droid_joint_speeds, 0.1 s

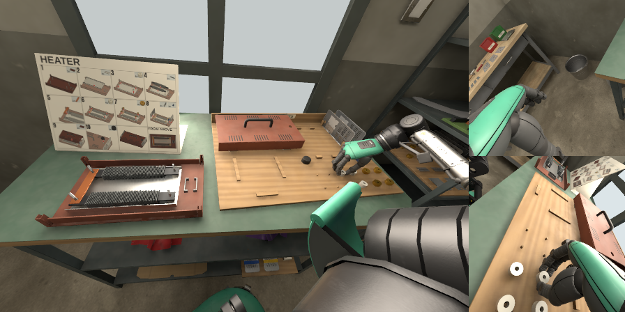R joints 129 125 -112 80 -70 91 90, 214 -629 26, -1 0 -100, 66 75 -1, 14, tips 16 32 124, 24 62 125, 7 61 126, -10 40 64, -21 39 57. L joints 88 112 -70 137 68 -75 62, 377 424 166, -1 0 -100, -85 -52 1, 96, tips 15 12 123, 21 -106 124, 4 -106 125, -13 -107 122, -28 -104 102. Torso joints 216. Base. Head -35 37. Camera 139 -50 448, 55 -46 -70, -57 -82 9

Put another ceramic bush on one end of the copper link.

[-0.08, -0.01, 0.16, 0.05, 0.03, 0.08, 0.07, 1.00, 0.000, 0.000, 0.000, 0.000, 0.000, 0.000, 0.000, 0.000, 0.000, 0.000, 0.000, 0.000, 0.000, 0.005, -0.011, 0.00, 0.00, 0.00, 0.00, 0.00, 0.00, 0.00, 0.00, 0.000, 0.000, 0.000, 0.000, 0.000, 0.000, 0.000, 0.000, 0.000, 0.000, 0.000, 0.000, 0.000, 0.000, 0.000, 0.000, 0.000, 0.000, 0.00, 0.00, 0.00]
